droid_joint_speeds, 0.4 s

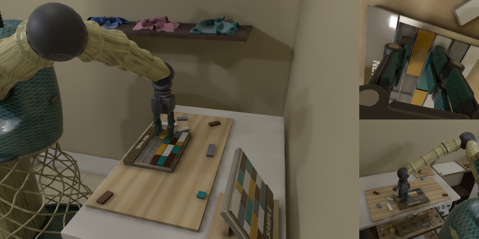R joints 119 24 56 114 -71 -61 -4, 637 -1 54, 0 0 -100, 99 -17 0, 36. Torso joints 587. Base. Camera 835 -987 617, -12 88 -46, 99 13 -2

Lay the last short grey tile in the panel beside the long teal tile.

[0.04, -0.07, 0.05, -0.08, 0.13, -0.05, 0.27, 0.68, 0.000, 0.000, 0.000, 0.000]
